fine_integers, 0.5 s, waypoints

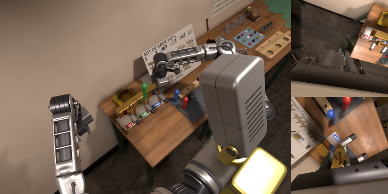R 490 -141 186, 0 0 -100, -89 45 0, 42. L 460 315 353, 0 0 -100, 0 -100 0, 34. Base. Camera 60 348 1052, 42 -38 -82, -70 -72 -3
48963,-14142,18584,16512,-26725,-11,4212,46034,31453,35287,-31415,-47,25,3364,0,0,0

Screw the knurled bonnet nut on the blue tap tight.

48959,-14143,18589,16570,-26687,-17,212,46034,31454,35276,-31416,-47,28,3364,0,-2,-1
